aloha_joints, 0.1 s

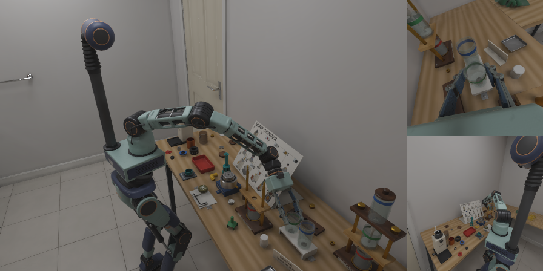R joints 66 69 23 65 86 -54 -65, 324 -712 887, -27 -73 -63, -94 34 0, 54. Torso joints 388. Base. Camera -450 -1165 1737, 53 70 -47, 78 -62 -5
[1.155, 1.209, 0.403, 1.137, 1.498, -0.938, -1.142, 0.39, 0.388, 0.000, 0.000, 0.000]

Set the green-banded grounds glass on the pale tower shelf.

[1.163, 1.144, 0.418, 1.183, 1.526, -0.956, -1.165, 0.32, 0.388, 0.000, 0.000, 0.000]
